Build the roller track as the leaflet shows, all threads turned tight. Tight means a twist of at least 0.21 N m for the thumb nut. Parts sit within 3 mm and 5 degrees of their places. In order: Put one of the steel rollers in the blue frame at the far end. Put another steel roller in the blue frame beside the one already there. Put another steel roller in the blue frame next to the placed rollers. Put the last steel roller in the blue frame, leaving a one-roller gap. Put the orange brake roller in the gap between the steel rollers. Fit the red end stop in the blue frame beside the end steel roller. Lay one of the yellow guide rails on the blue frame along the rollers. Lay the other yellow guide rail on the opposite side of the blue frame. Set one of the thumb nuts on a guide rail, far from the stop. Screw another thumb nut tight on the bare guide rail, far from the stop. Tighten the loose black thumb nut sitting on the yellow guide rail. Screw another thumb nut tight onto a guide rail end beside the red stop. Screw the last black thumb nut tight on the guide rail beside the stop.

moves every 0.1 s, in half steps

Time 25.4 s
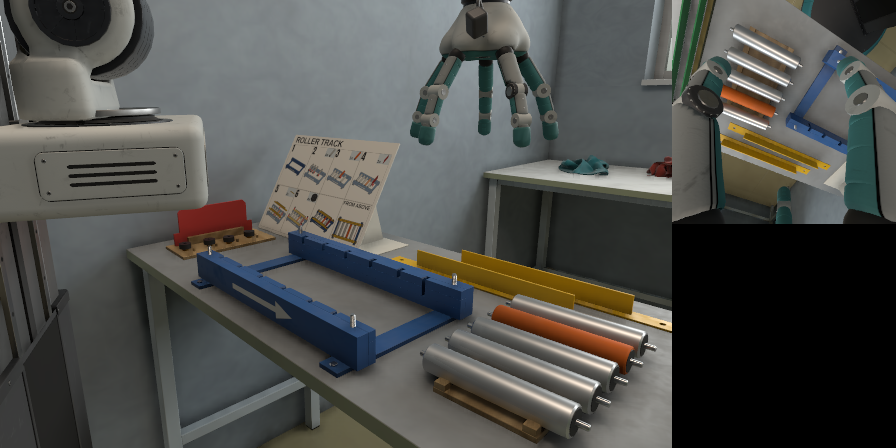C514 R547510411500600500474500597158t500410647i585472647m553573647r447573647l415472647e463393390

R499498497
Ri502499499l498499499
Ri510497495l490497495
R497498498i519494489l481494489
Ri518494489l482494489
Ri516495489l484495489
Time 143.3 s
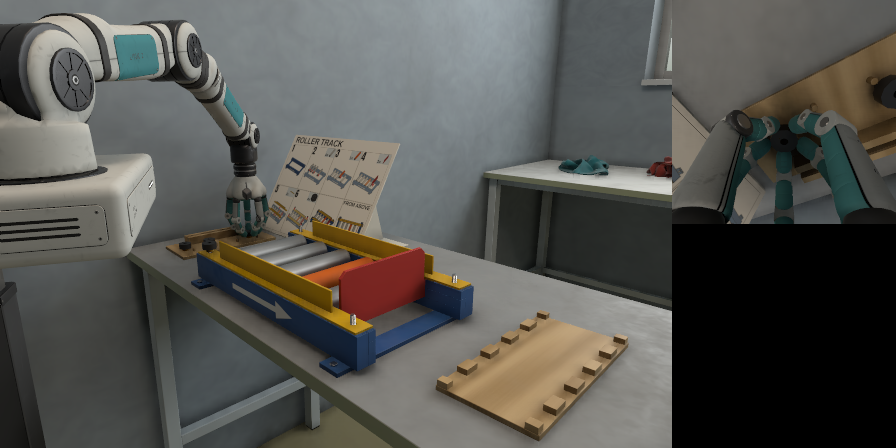C514 R441586570500600500427500568027t500479647i520494647m513518647r487518647l479493647e427478479

Rt500501500i495502500m500500499r500499500l506502500
Rt500500499i494502500l506502500
Rt500506497i495501497m496494497r504495497l505502497
Rt500511495i489503493m492489494r508489494l511503493
Rt500515493i484505489m488484491r511484490l517505489
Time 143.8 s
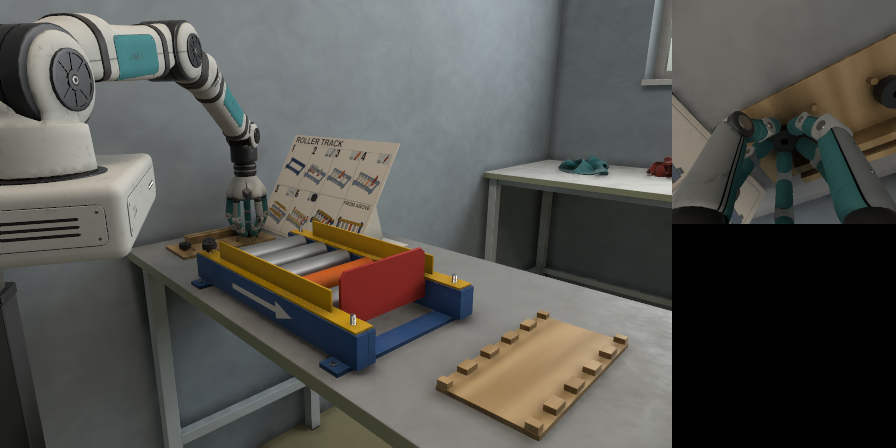C514 R441586570500600500427500568025t500481647i518494647m513517646r488517647l481494647e427478479

R499496497i483505490
R499484497i484505491
R500468496m490485491l516506490
R505450492500498500500
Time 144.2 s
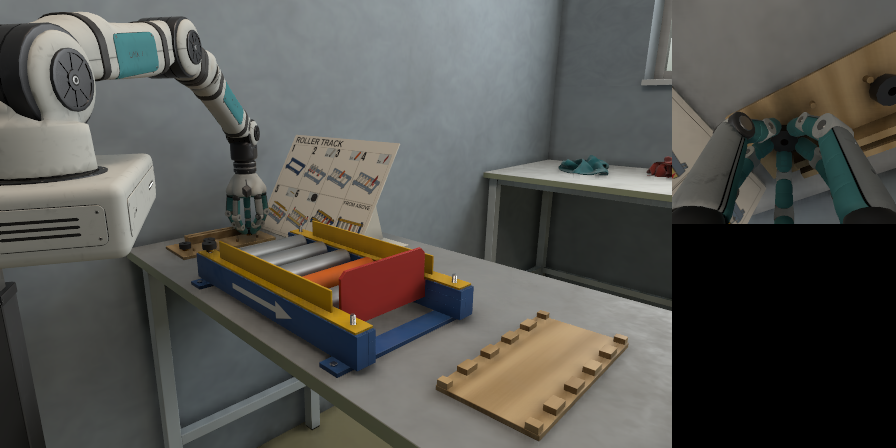C514 R441583570500600500427500568024t500481647i518495646m512517646r488517646l482494647e427476478

R514442483500492500500
R531444466500480500500
R550452447500468500500
R564460437500460500500
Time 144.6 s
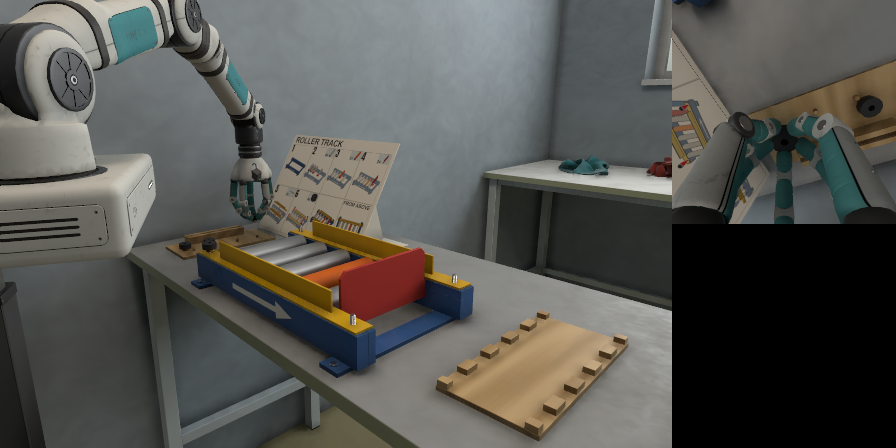C514 R447572563500600500418500557024t500481647i518495646m512517646r488517646l482494646e430462474

R567468431500458500500
R570476431500456500500
R570480431500456500500
R570484431498456499500i484504491m491484491l515507491
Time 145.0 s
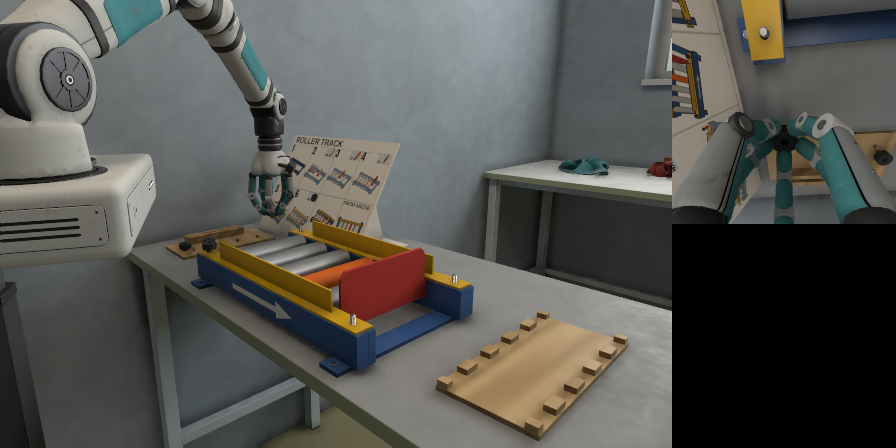C514 R462567549499600501404499528024t500481647i518495646m512517646r488517646l482494646e437449466

R568486430498456499500
R562492435500460500500
R552496445500466500500
R536500462498476499500
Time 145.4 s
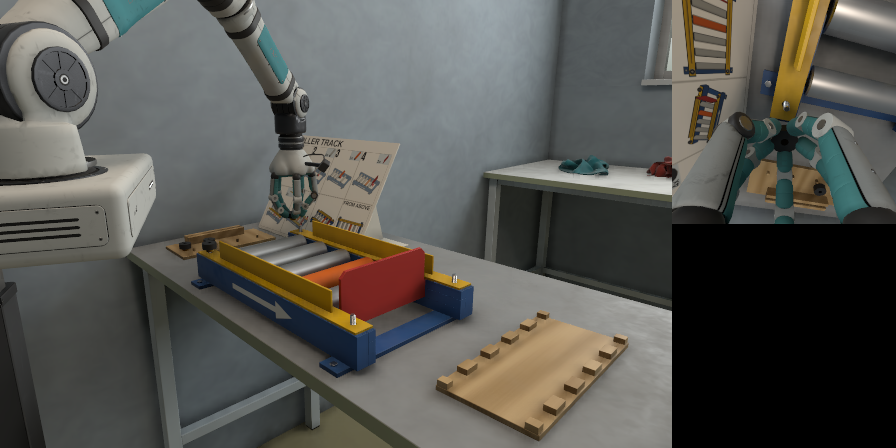C514 R476565536499600501400499499024t500481647i518494646m512517646r489517646l482495646e443443459

R523504475498484499500
hold
R502500494
hold
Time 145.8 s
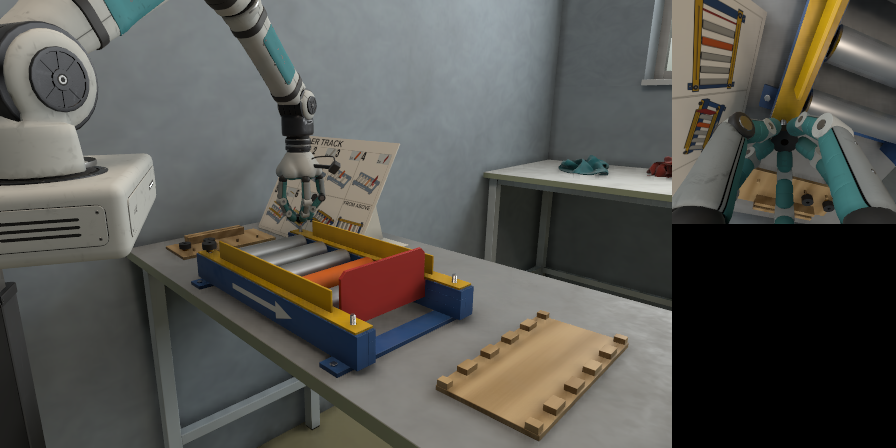C514 R479566532499600500400499492024t500481647i518494646m512517646r489517646l482495646e445442458

hold
R498500499
R500506500498500499500
R500512500i484506491m490485491l516506491
R499516497
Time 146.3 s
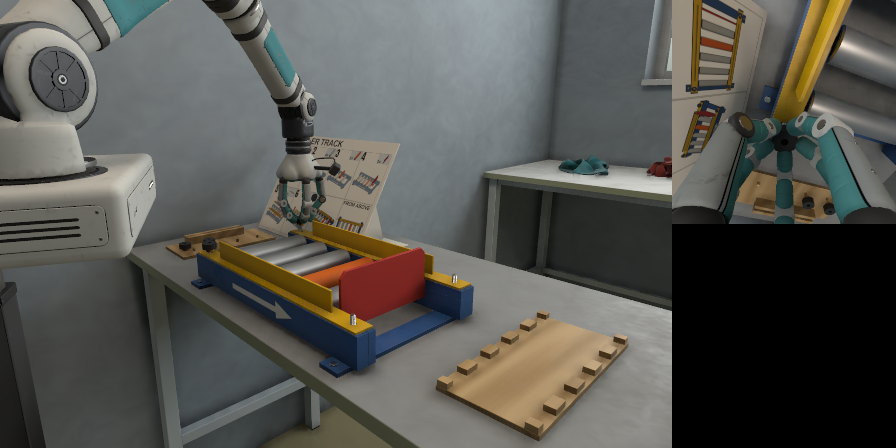C514 R479568533500600499400500492024t500481647i518494646m512517646r489517646l482495646e445444459

R498514496
R498512496
hold
hold
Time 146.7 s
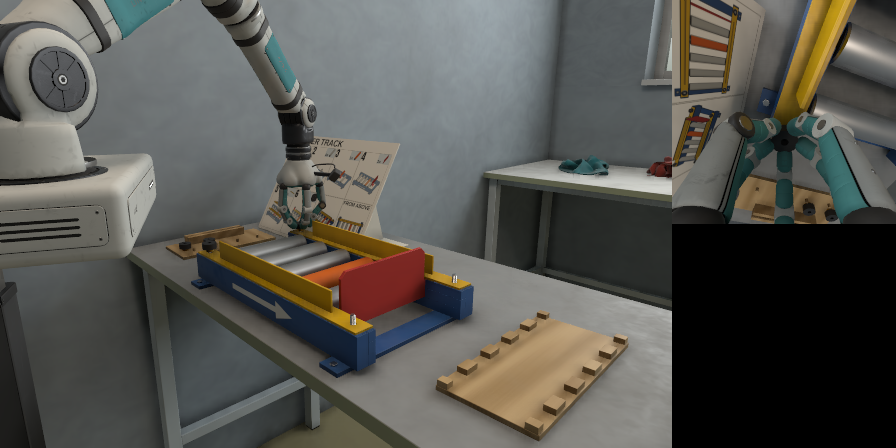C514 R479571532500600499400500492024t500481647i518495646m512517646r489517646l482494646e445445460

hold
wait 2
R498498499499528497500t500513494i485506491m490486492r509485491l515506491
R497498498498558496500
R496498500497578493500t500512494i486506492m491487492r508486492l514505492
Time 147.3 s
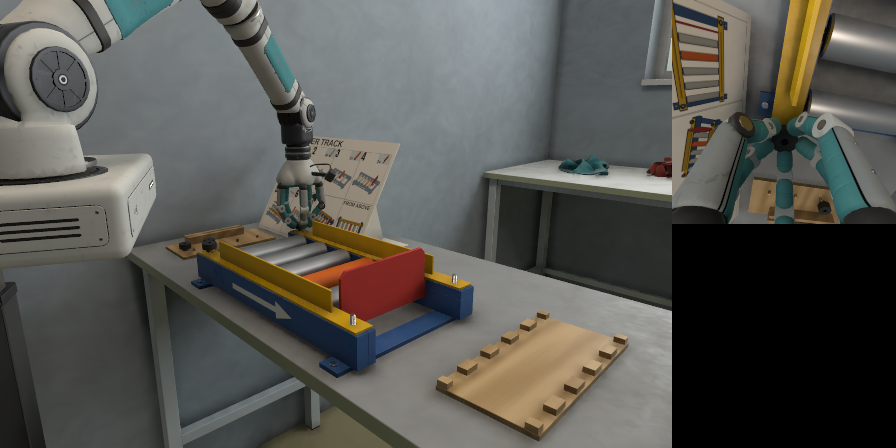C514 R479571532501600498401501512024t500481647i518494646m512517647r489517646l482494646e445445460

R496498500496588488500l513505492
R496498500496590488500m491487493r508487493
R496500500499586490500r507487493l513506493
R498498499502586489500
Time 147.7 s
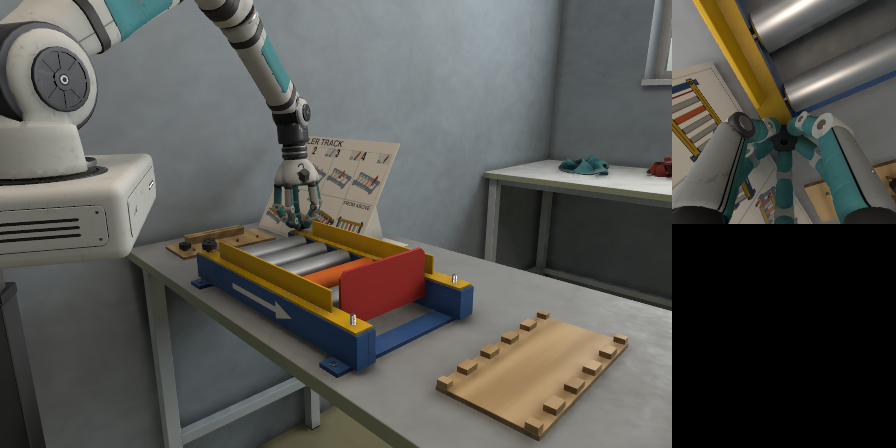C514 R479571532506600493428509569024t500480648i518494647m512516646r489516646l482494647e444446461

R498498499501590487500m492489494r507488493
R497500501500594486500
R497500501502596485500
R498498499505598484500
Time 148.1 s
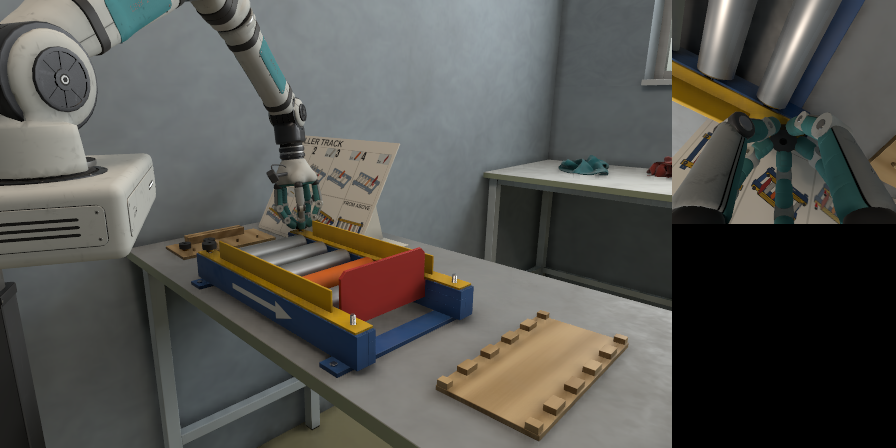C514 R479571533509599489489512599024t500480648i517494646m512516646r488516646l481494647e442448463

R498498499507598485500
R499500497509598487500i488507493m493490495l515506491
R499498497510602488500
R499498497510604488500
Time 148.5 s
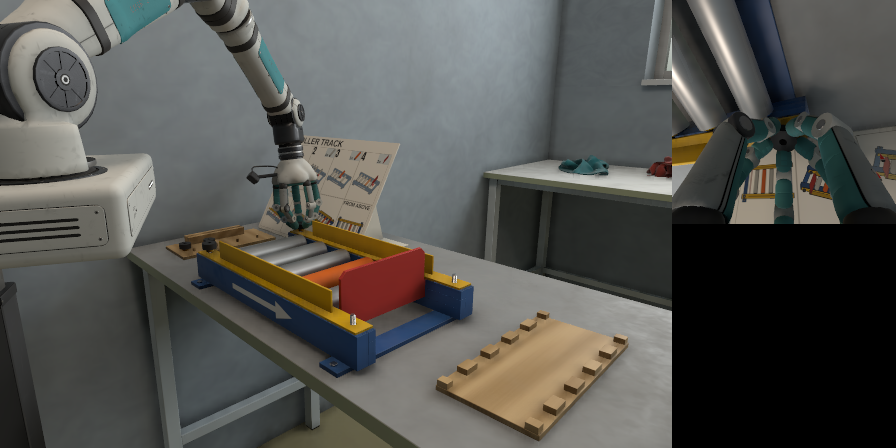C514 R478571533510599488559504581024t500480647i517494646m512516646r488517647l480494648e442448463

R501500498510606488500
R499500497510606485500
R499498497510606485500
R499498497510606485500i489505494m493488494r508486492l516505491
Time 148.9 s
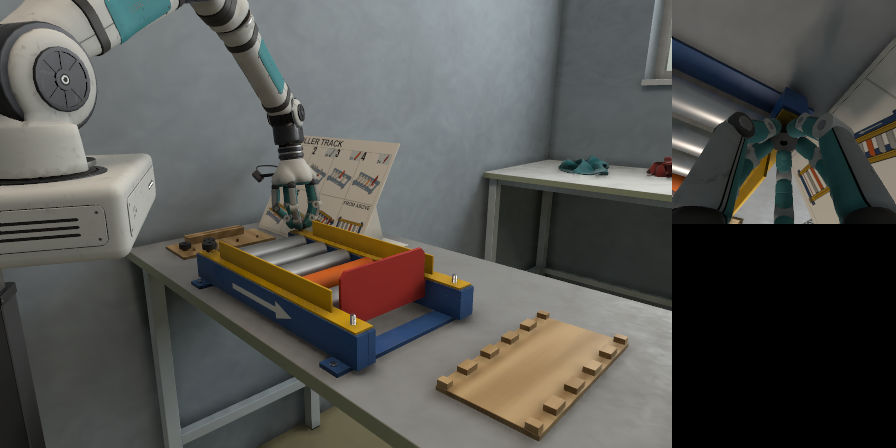C514 R478571533510599488598492516025t500481647i517495646m512517647r487517647l481494647e442448463

R502498497510606488500
R500500496510606488500t500511495m493487493r509485491
R500500496511606486500
R500498496510606485500
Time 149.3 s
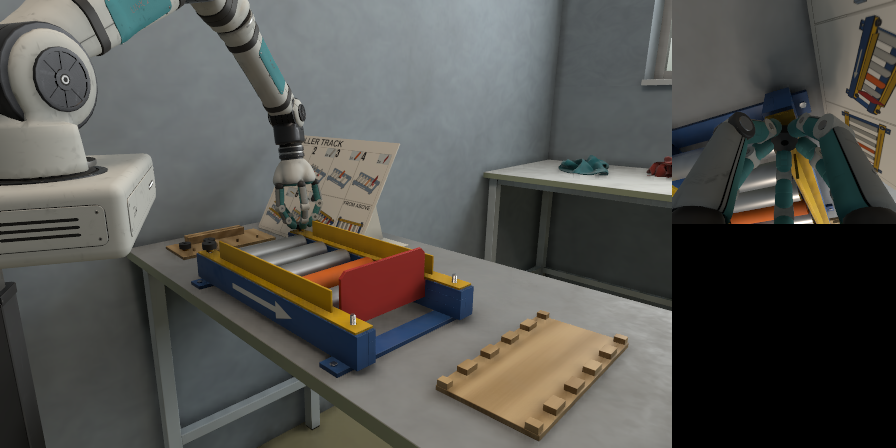C514 R478571533509599489579486441025t500482647i518496646m512518647r487517647l482494647e442448463

R500498496509606487500i487503494l514506492
R500500496509606487500t500510495i487503493m491486491r509486491l513506492
R500500496509594487500
R499498494506576490500
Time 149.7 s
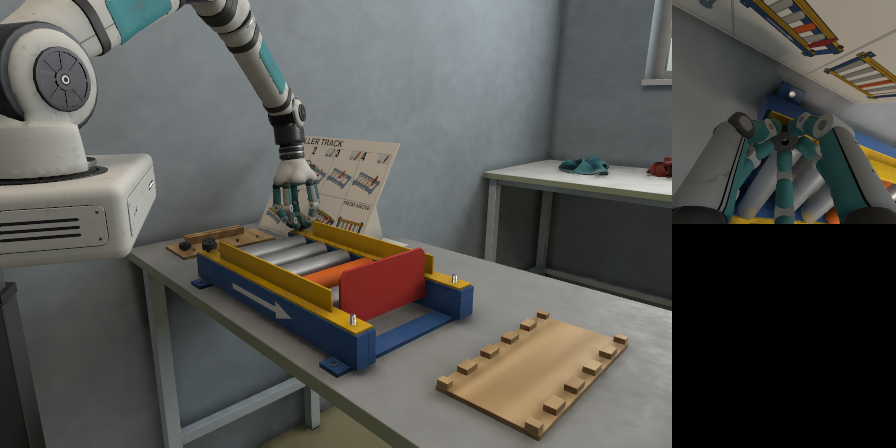C514 R479571533510599488516487402025t500482647i518495647m513518648r488517647l482494646e442449463

R499498494504548493500
R499498494502520497500
Rm490487492l512506494
R499498494498500499500
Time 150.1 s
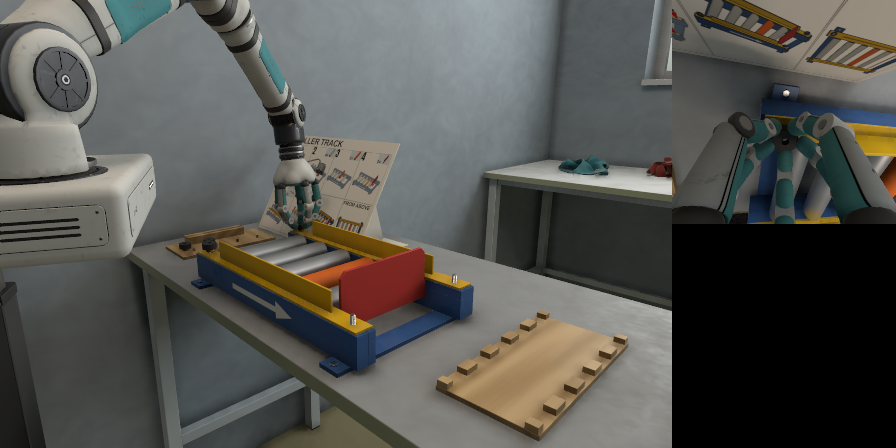C514 R479571533510599489494489401024t500481647i519495647m513517648r489517647l482494646e442448463

hold
Rt500509496i487504493m490488492r507488493l510505494
Rt500504498i494502497m495494497r503494497l505502498
Rt500499500i501500500m501500500r499500500l500500501
Rl499500500
Rm501501500r500501500
R499500497496478502500t500500499i500500499r500501499l499500499
R499500497494448506500t500499499i502500499m501502499r499502499l498500499
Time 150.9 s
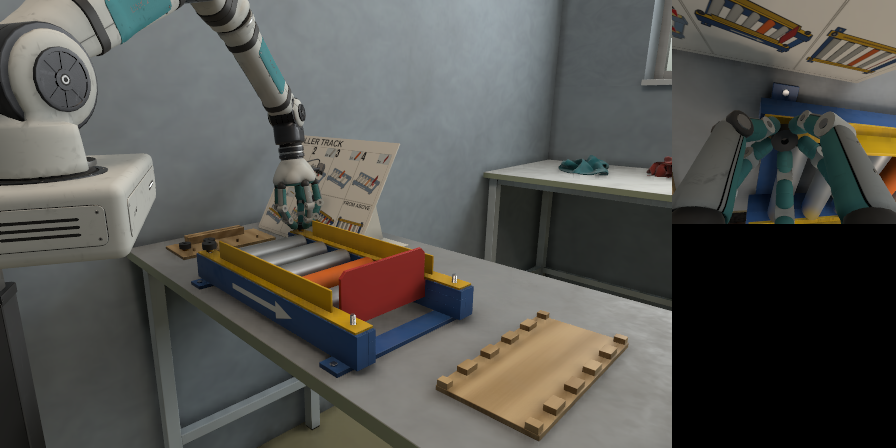C514 R479571533510599488499488401028t500479647i521494647m515519648r488518647l481493646e442448463

R498500496492424509500t500494500i505498500m502504500r496505500l494499500
R498498496491408511500t500492500i506497500m502504499r496505500l492499500
R499498497491408511500t500494500r497503500
R499496497492416509500t500498500l497499501
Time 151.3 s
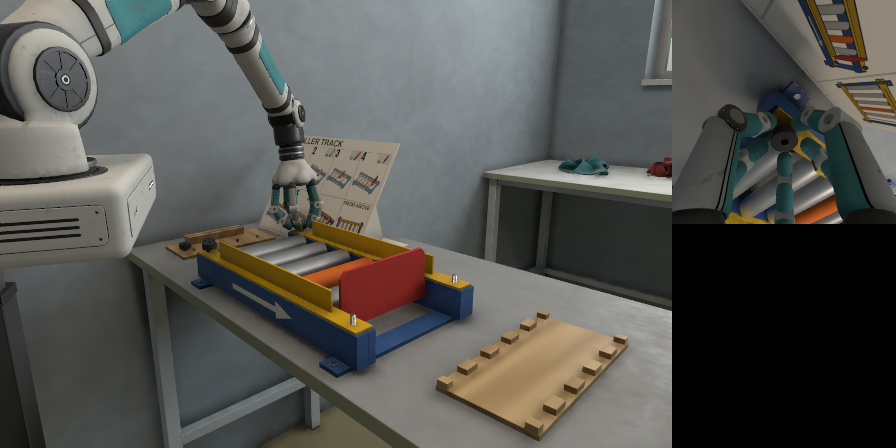C514 R479571533510599488558484420039t500472647i525492647m516522647r484523646l474492646e442449463

R498496499491414511500
R498496499491406511500l501500500
R499498497490400512500l501500500
R499498497490398512500
